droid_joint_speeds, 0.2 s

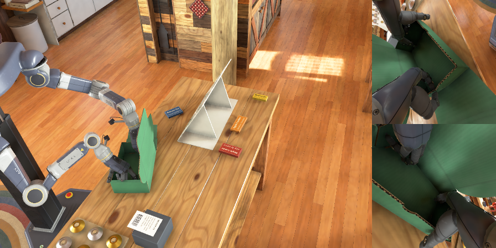R joints 16 38 -59 88 0 -91 30, 529 -102 37, -5 -32 -95, 99 9 -8, 96, tips 15 -16 122, 23 106 124, -1 111 124, -10 40 65, -22 39 59. L joints 28 55 -69 74 53 -72 -49, 570 116 32, 25 35 -90, -20 93 31, 24, tips 19 -37 108, 19 -52 106, 9 -101 125, -12 -107 121, -28 -100 104. Torso joints 565. Base. Camera 1070 -939 1169, -19 73 -66, 98 18 -9

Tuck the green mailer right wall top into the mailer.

[0.00, 0.00, 0.00, 0.00, 0.00, 0.00, 0.00, 0.03, 0.000, 0.007, 0.004, 0.000, 0.000, 0.000, 0.013, -0.011, 0.003, 0.001, 0.005, 0.005, 0.000, 0.000, 0.000, 0.00, 0.00, 0.00, 0.00, 0.00, 0.00, 0.00, 0.90, 0.000, 0.000, 0.000, 0.000, 0.000, 0.000, 0.000, 0.000, 0.000, 0.000, 0.000, 0.000, 0.000, 0.000, 0.000, 0.000, 0.001, 0.000, 0.00]
